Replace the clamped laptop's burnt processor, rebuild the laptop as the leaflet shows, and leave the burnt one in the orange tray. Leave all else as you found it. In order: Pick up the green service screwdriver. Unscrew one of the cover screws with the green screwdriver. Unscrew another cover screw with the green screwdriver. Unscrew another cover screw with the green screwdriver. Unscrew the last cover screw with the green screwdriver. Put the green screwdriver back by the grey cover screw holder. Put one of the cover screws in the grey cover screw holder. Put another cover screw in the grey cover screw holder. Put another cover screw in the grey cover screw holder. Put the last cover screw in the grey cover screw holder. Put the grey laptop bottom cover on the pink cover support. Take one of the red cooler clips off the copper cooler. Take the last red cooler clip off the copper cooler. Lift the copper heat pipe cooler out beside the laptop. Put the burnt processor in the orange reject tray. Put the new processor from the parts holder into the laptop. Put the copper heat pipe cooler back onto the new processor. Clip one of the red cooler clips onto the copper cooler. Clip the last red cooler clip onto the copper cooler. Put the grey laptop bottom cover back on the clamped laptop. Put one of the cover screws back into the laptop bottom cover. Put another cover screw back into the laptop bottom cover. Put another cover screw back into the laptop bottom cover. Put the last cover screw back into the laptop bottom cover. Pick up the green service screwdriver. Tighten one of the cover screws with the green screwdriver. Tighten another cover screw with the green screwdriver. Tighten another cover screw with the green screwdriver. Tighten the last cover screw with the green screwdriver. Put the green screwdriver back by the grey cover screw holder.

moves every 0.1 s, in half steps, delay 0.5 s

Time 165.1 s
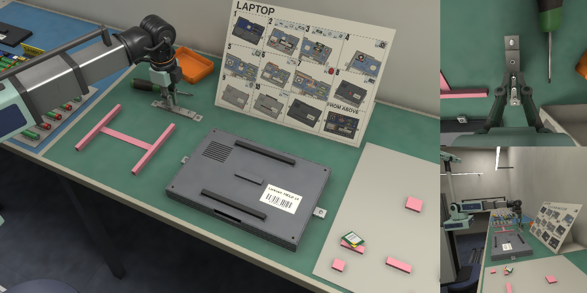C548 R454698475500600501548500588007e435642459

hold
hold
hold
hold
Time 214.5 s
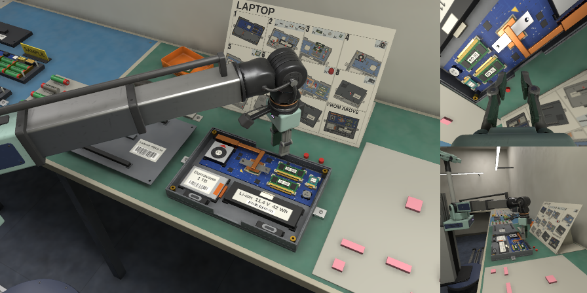C548 R529690422500600500468500595026e505635416

R528524505501542498500
R523536503501534498500
R514532502500522500500
R508522501500512500500
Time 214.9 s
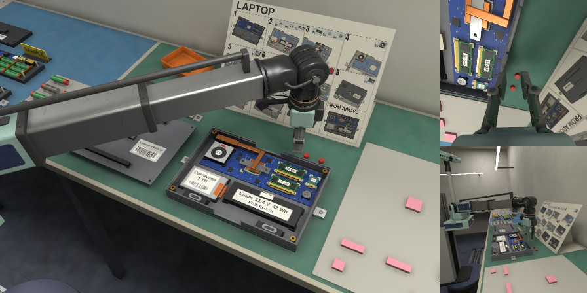C548 R539690423499600500520500598026e515635418

hold
hold
hold
R500516500500500500496
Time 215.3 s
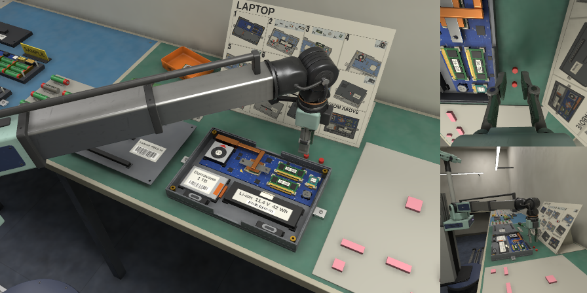C548 R544693424500600500543500590026e520637418

R499528502
R499536502
R499530502
R500520500
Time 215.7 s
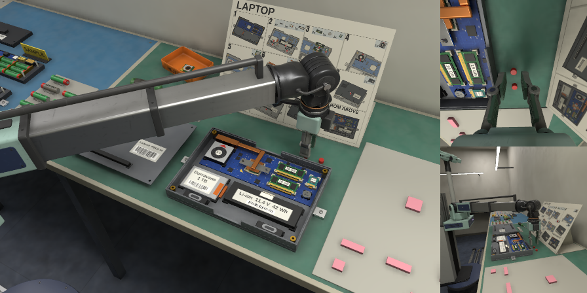C548 R545696424500600500548500588026e521640419

R500512500
hold
hold
R500502500500500500478
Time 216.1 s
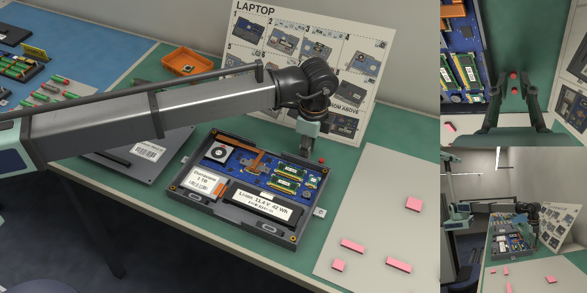C548 R545700424500600500548500588022e521642419

hold
hold
hold
hold
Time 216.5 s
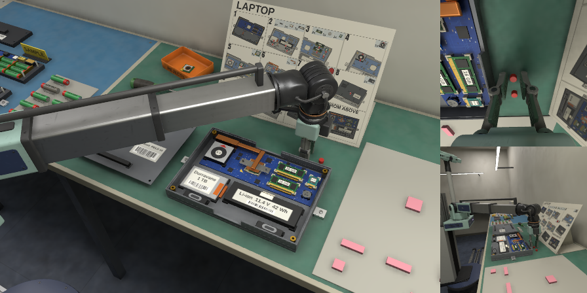C548 R545702424500600500548500588022e521645419

hold
hold
hold
R496470498
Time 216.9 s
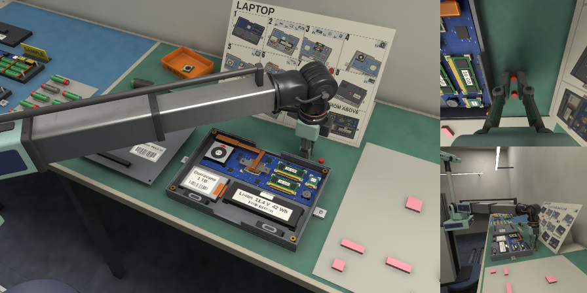C548 R545702424500600500548500588012e521645419

R486442498
R451426493
R412430487
R378452481
R358474477
R350490476
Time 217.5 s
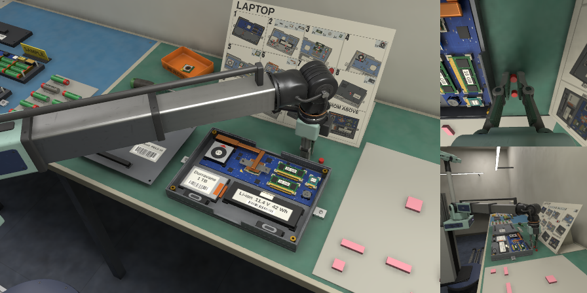C548 R545700424500600500548500588012e521644419

R351498477
R373508482
R404514486
R441514491
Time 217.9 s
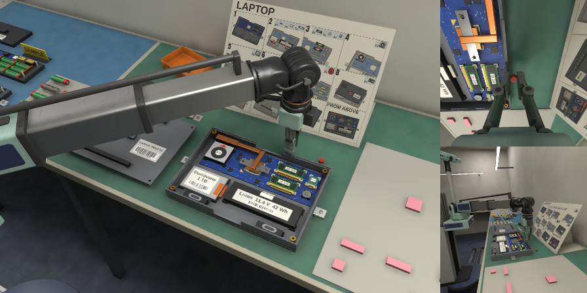C548 R532690423500600500548500588012e510635417

hold
hold
hold
hold
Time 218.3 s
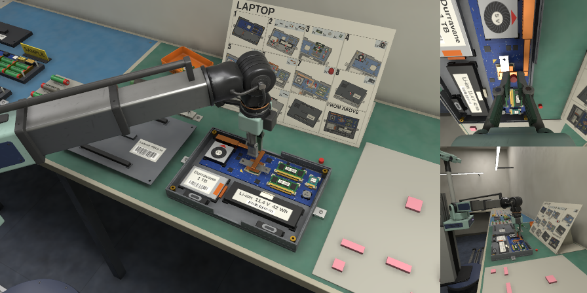C548 R510690419500600500548500588012e487634413

R499514502
R497526501
R497532501
R499528502
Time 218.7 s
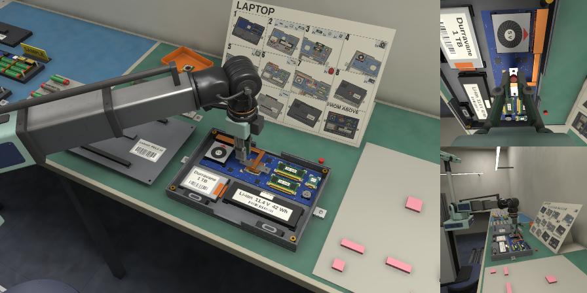C548 R504691418500600500548500588012e480636412

R500524500
R500522500
R500520500
R500526500
hold
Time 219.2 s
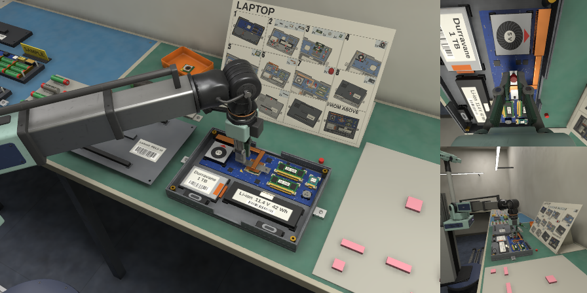C548 R504694418500600500548500588012e480638412

hold
hold
R500514500
R500504500
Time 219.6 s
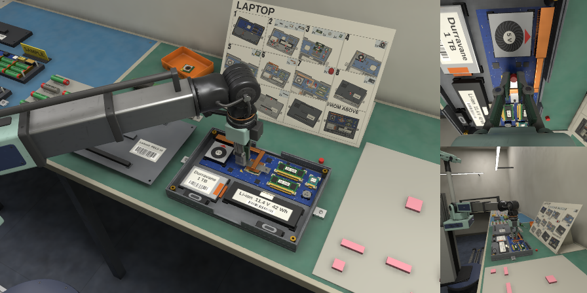C548 R504696418500600500548500588011e480640412

R500502500
R500500500500500500512
hold
hold
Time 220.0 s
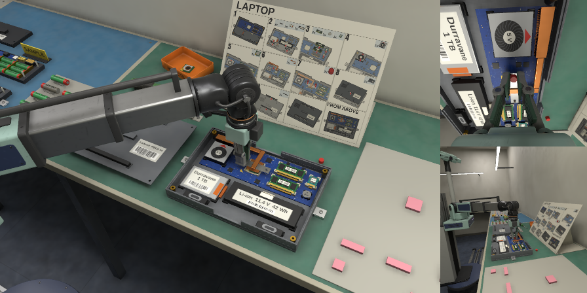C548 R504697418501600500548500588011e480641412

hold
hold
hold
R519476501
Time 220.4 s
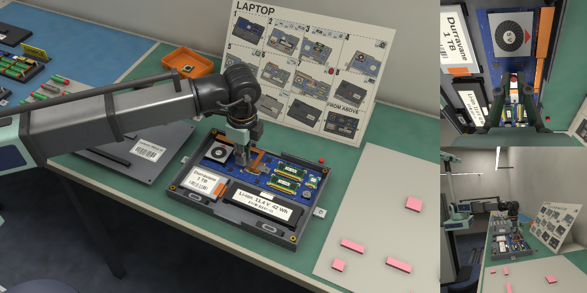C548 R504697418500600500548500588012e480640412

R545456501
R590454503500500500503
R629470502500500500503
R657486503500500500503
R670496504
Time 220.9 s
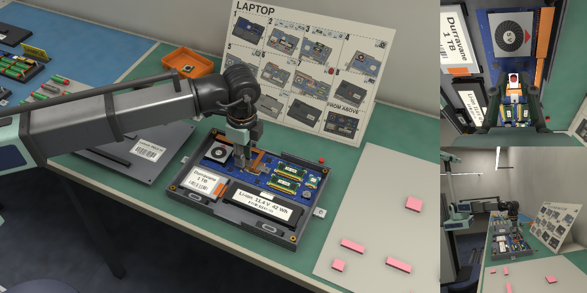C548 R504697418500600500548500588024e480640412

R673500505
R667506505
R636524503500500500500
R597540502
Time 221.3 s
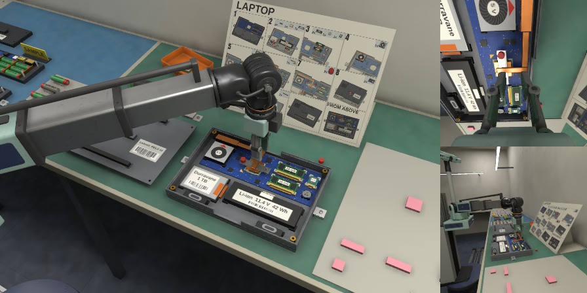C548 R515691419500600500548500588027e490635413

R554538501
hold
hold
hold
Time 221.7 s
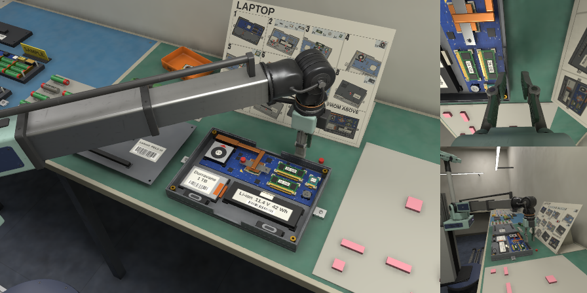C548 R544691420500600500548500588027e517635414

hold
R500516500500500500495
R500530500
R500538500
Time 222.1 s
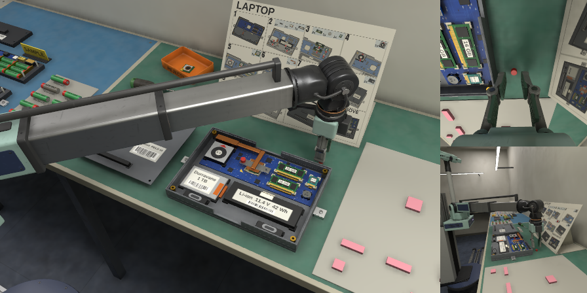C548 R553696420500600500548500588027e529639415

R502532501
R500520500
R500512500
hold
hold
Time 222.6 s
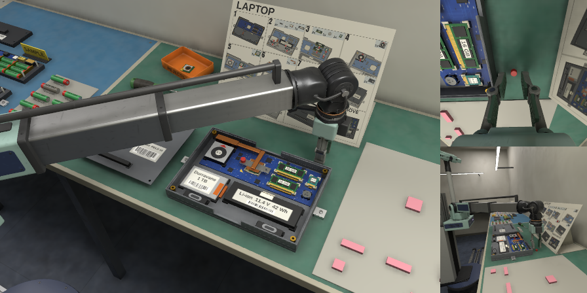C548 R553698420500600500548500588024e529641415

R500502500500500500478
hold
hold
hold
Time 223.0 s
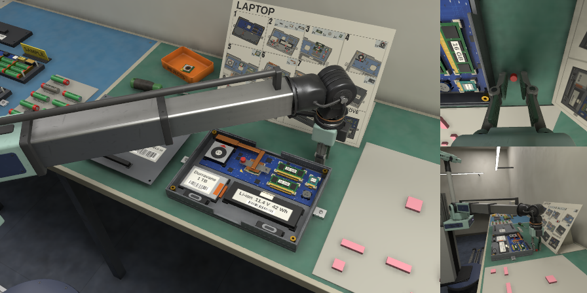C548 R554701420500600500548500588022e529645415

hold
hold
hold
hold
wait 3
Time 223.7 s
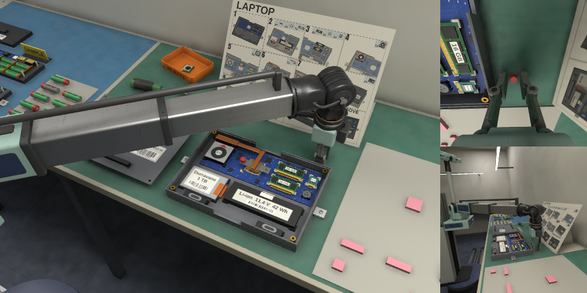C548 R554702420500600500548500588022e529645415

hold
R497472501
R490446498
R461428490
R428430481
R394450473
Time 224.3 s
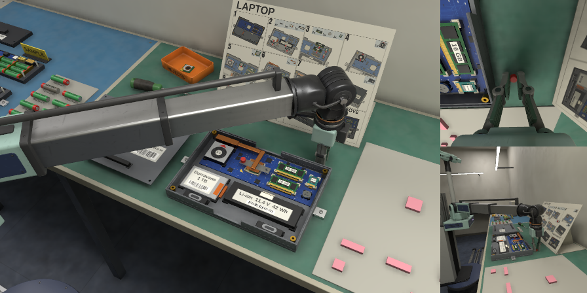C548 R554702420500600500548500588011e529645415

R374472469
R364488467
R367498466
R389506471
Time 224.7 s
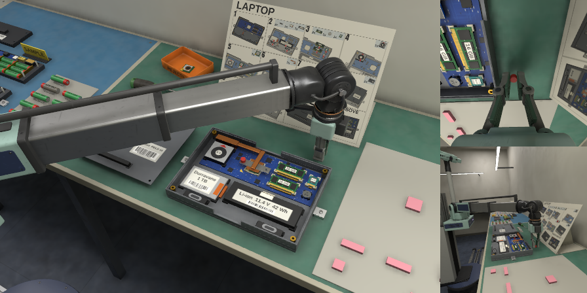C548 R551695419500600500548500588011e528640414

R416514478
R449514487
R474510494
hold
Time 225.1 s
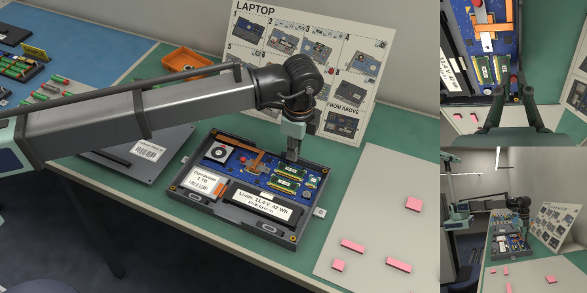C548 R535690415500600500548500588011e510634410

hold
hold
R500512500
R498524499
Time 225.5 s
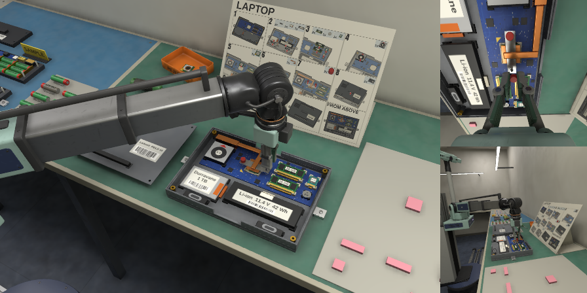C548 R519691411500600500548500588011e495635406

R498530499
R500528500
R500524500
R500522500
R500522500
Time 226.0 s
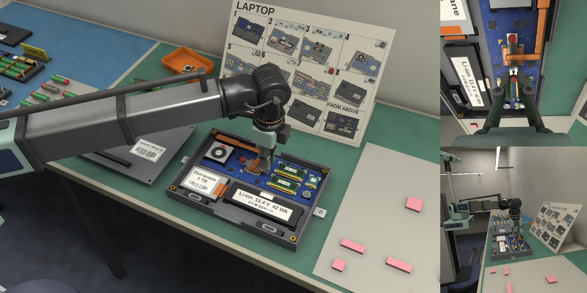C548 R518692411500600500548500588011e494636406

R500524500
R500526500
hold
hold
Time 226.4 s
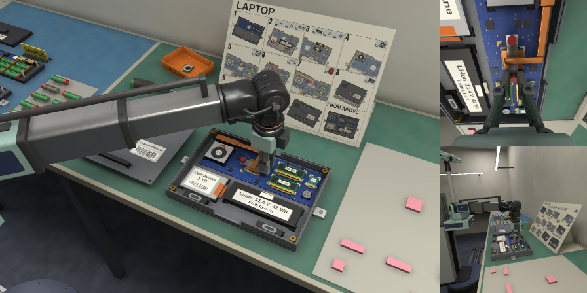C548 R518696411500600500548500588012e494640406

hold
R500514500
R500504500
R500502500
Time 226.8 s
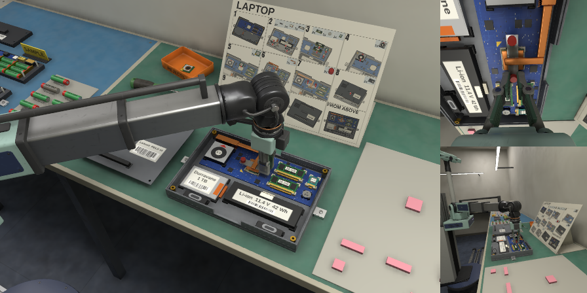C548 R518696411501600500548500588011e494640406

R500500500500500500512
hold
hold
hold
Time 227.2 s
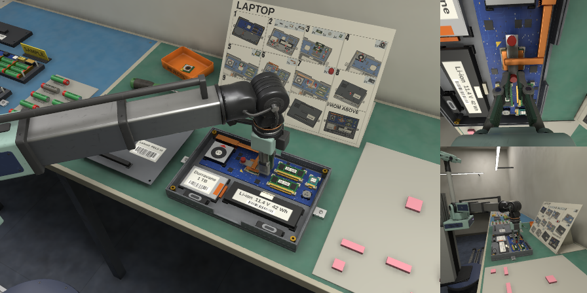C548 R518697411500600500548500588011e494641406

hold
hold
R484474506
R464452513
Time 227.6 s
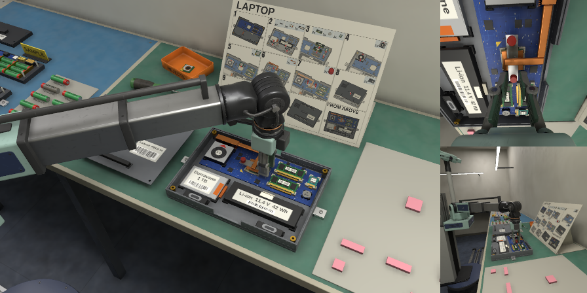C548 R518697411500600500548500588024e494640406

R425448529
R389462542500500500510
R363482553
R349492556
R345498559
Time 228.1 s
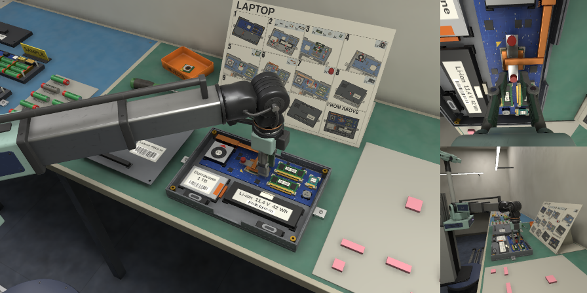C548 R518696411500600500548500588024e493640406

R345500561
R345500561
R343500560
R343500560
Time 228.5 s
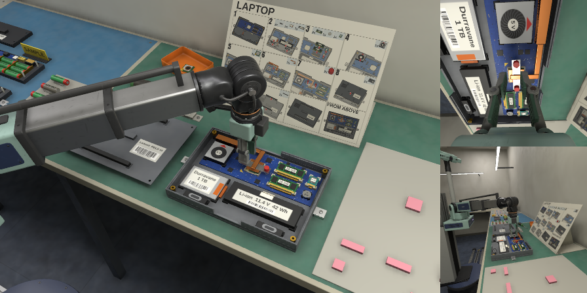C548 R504689416500600500548500588024e479634410

R343500560
R343500560
R345500559
R346502557
